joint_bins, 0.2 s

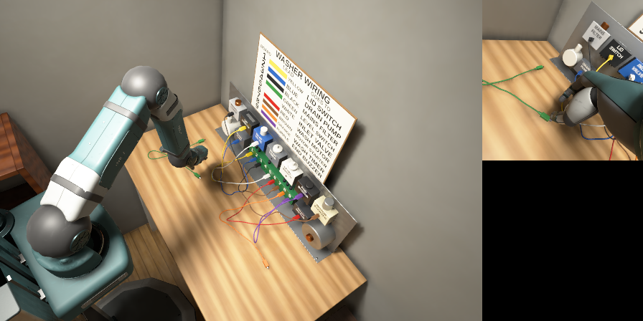R joints -20 60 112 -30 14, 540 196 91, -2 15 -99, 99 15 0, 15, tips 15 26 125, 15 68 125, 7 43 74. Torso joints 860. Base. Camera 110 -425 1134, 44 40 -80, 73 -68 7

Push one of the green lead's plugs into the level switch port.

128 148 115 119 132 39 128 128 128 128 128 128 128 128 128 128 128 128 128
